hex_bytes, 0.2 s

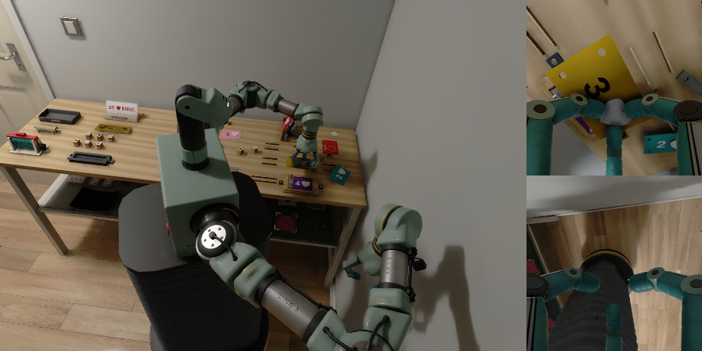R 307 759 414, 0 100 1, -68 1 -73, 36, tips 0 -26 133, 23 13 133, -23 13 133. L 220 912 1037, -1 100 1, 14 -1 99, 24, tips 0 20 133, 18 -10 133, -17 -10 133. Base. Camera 990, 3 69 72, 100 -5 0

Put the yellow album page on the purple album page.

805802802800800800BDF80080080080080080080080080071C6D18BF8077FB7C3EE5800800800800800800800800800800800800
